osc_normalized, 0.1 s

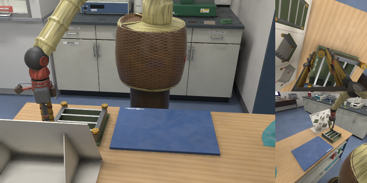R -215 -729 77, 0 1 -100, -53 85 0, 38. Base. Camera 407 -1542 749, -27 84 -48, 95 30 0

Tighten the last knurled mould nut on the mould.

[0.000, 0.000, 0.000, -0.002, -0.006, 0.188, 1.00, 0.000, 0.000, 0.000]
